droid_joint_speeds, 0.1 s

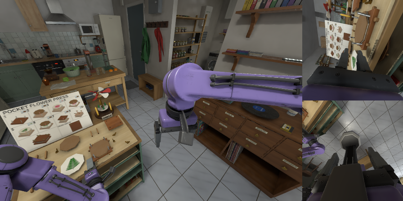R joints 152 41 67 119 -8 -107 102, 340 -114 1227, 0 0 -100, 0 -100 0, 94. L joints 98 32 27 127 -49 142 6, 458 279 926, 86 47 -19, -17 -9 -98, 28. Torso joints 804. Camera 138 -13 1538, 81 -11 -57, -14 -99 0

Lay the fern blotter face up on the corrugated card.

[0.00, 0.00, 0.00, -0.01, 0.00, -0.01, 0.00, 0.00, 0.31, 0.52, -0.62, 0.28, -0.27, -0.41, 0.31, 0.61, -0.002]
